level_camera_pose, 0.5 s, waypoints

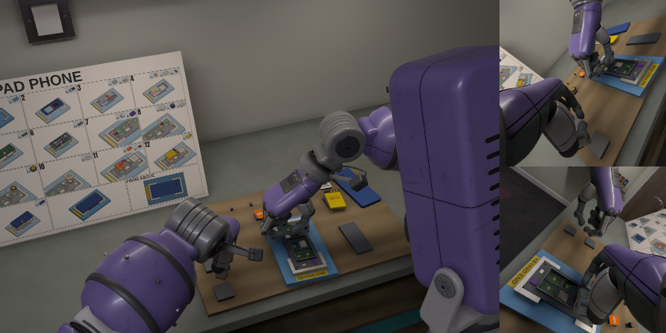R 72 735 697, 5 100 1, -96 5 -26, 1, tips 18 35 106, 19 59 108, 7 43 74, -10 40 66. L -38 717 606, 0 100 0, -16 0 -99, 0, tips 18 -37 106, 19 -58 108, 7 -44 74, -10 -40 66. Base. Camera 761, 0 63 78, 100 0 0
R518684424505600501404505474001t500500500i500500500m500500500r500500500 L490679402500600500484500401000t500500500i500500500m500500500r500500500 B500500500

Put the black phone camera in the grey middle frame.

R515679434503600502408504460002 L491679401500600500484500401001m500500499
